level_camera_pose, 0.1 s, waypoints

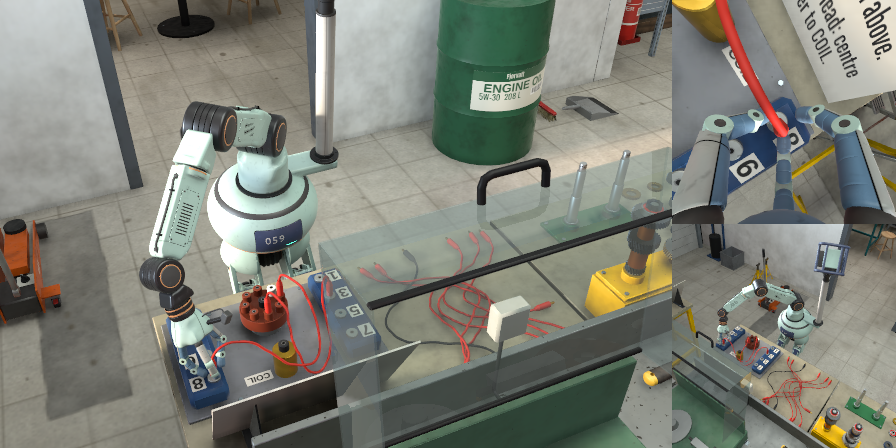R -309 1183 1036, 33 91 -23, -57 0 -82, 32, tips 0 -24 147, 21 12 147, -22 12 147. Base. Camera 1280, -2 60 80, 100 3 0
R423796509533591477443500418032t500500500i500500500m500500500 B500500500

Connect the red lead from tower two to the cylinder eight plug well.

R423796509522595478433499426032m501500500
